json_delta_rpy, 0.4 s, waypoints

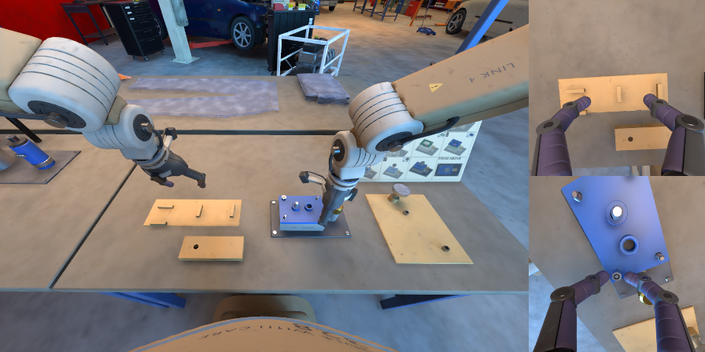R 352 -162 81, 0 0 -100, 89 -45 1, 19, tips 0 -18 146, 0 18 147. L 410 217 143, 31 0 -95, -2 -100 0, 72, tips 0 45 146, 0 -44 147. Base. Head 0 48. Camera 107 1 517, 67 0 -75, 0 -100 0

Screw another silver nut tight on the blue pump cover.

{"right": {"position": {"x": 0.1, "y": -0.3, "z": 0.4}, "rotation": {"roll": -0.1, "pitch": 0.1, "yaw": 1.8}, "grip": 0.08, "thumb": {"thumb_x": 0.0, "thumb_y": 5.0, "thumb_z": 0.0}, "index": {"index_x": 0.0, "index_y": -5.0, "index_z": 0.0}}, "left": {"position": {"x": 0.2, "y": 0.0, "z": -0.2}, "thumb": {"thumb_x": 0.0, "thumb_y": -0.1, "thumb_z": 0.0}, "index": {"index_x": 0.0, "index_y": 0.1, "index_z": 0.0}}, "base": {"forward": 0.1, "left": 0.2, "turn_left": 0.0}}
